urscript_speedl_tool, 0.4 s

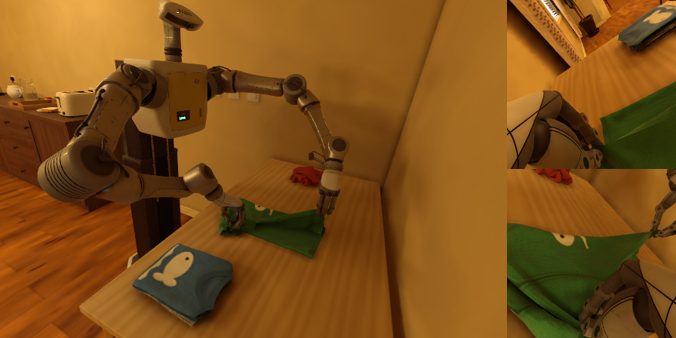R -41 533 720, 2 100 1, 98 -2 21, 0, tips 19 50 131, 25 60 135, 6 60 134, -11 55 132. L 279 443 715, -1 100 -2, 28 2 96, 0, tips 19 -50 131, 25 -64 136, 7 -59 134, -11 -56 131. Base. Camera 1313, 3 39 92, 100 -8 0

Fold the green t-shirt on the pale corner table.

speedl(in_tool([0.004, 0.002, -0.012, 0.00, 0.00, 0.00]), a=5) # right
rq_move(255) # right
set_thumb([0.000, 0.000, 0.000]) # right
set_index([-0.001, -0.003, 0.000]) # right
set_middle([0.000, -0.003, 0.001]) # right
set_ring([0.000, -0.003, 0.000]) # right
speedl(in_tool([0.000, 0.000, 0.000, 0.00, 0.00, 0.00]), a=5) # left
rq_move(255) # left
set_thumb([0.000, 0.000, 0.000]) # left
set_index([0.000, 0.000, 0.000]) # left
set_middle([0.000, 0.000, 0.000]) # left
set_ring([0.000, 0.000, 0.000]) # left
set_base([0.000, 0.000, 0.000])
